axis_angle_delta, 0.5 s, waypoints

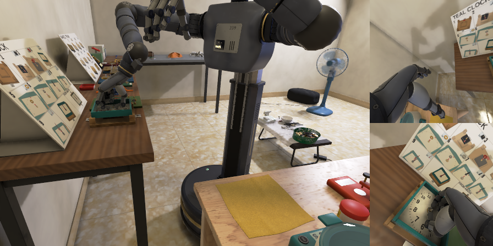R 593 -148 892, 0 0 -100, 90 -44 0, 7, tips 18 31 106, 18 63 109, 7 45 69, -10 41 63, -22 41 56. L 591 156 1153, 0 0 -100, -100 0 0, 96, tips 15 12 123, 21 -106 124, 4 -106 125, -13 -107 122, -28 -104 102. Base. Camera 946 544 1166, -67 -63 -40, -69 72 2

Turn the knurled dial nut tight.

right position: 0.0 0.0 0.0; rotation: -0.17 0.12 0.98 0.8; gripper: 0.0; thumb: -1.0 0.6 0.0; index: 0.9 -0.7 -0.1; middle: 0.0 0.0 -0.1; ring: 0.0 0.0 0.0; little: 0.0 0.0 0.0
left position: 0.0 0.0 0.0
base: 0.0 0.0 0.0
